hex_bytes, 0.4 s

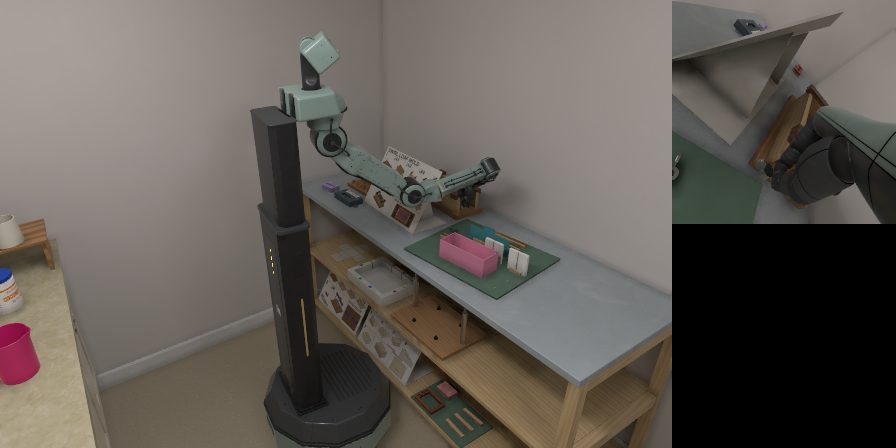R 535 973 1988, 15 98 16, -48 -7 88, 0, tips 20 49 148, 23 65 150, 8 54 76, -13 51 68. Base. Camera 1080, -2 47 88, 100 5 0

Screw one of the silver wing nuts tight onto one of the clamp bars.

7018E96598B878BCC6FFF800800800800800800800800800800800800800800800
